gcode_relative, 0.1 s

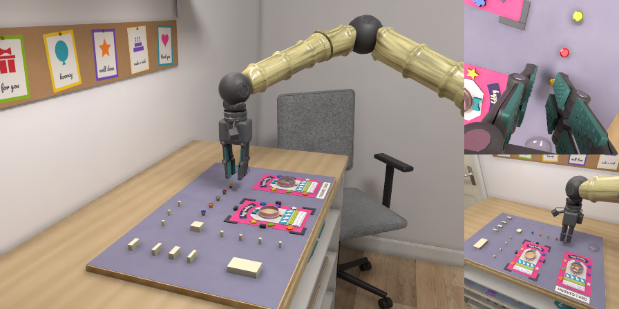R 782 -94 72, -1 0 -100, 100 -2 -1, 24. Camera 395 978 498, 33 -89 -31, -94 -35 -1

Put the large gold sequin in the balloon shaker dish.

G91 G1 X3.7 Y-3.3 Z-4.6
